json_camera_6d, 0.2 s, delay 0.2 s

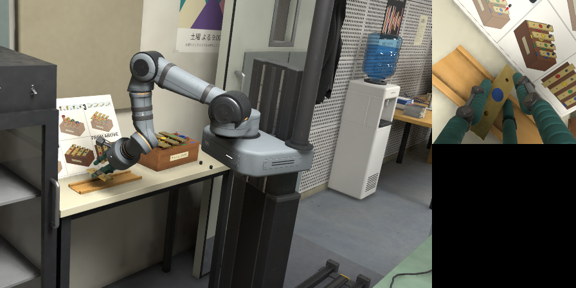R -423 93 1660, -66 35 67, -36 -92 14, 40. Base. Camera 690, 12 -95 -30
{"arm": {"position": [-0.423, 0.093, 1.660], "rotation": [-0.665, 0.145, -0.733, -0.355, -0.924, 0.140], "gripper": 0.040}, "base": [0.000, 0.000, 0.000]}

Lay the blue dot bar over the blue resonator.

{"arm": {"position": [-0.398, 0.008, 1.659], "rotation": [-0.665, 0.144, -0.732, -0.353, -0.925, 0.138], "gripper": 0.038}, "base": [0.000, 0.000, 0.000]}
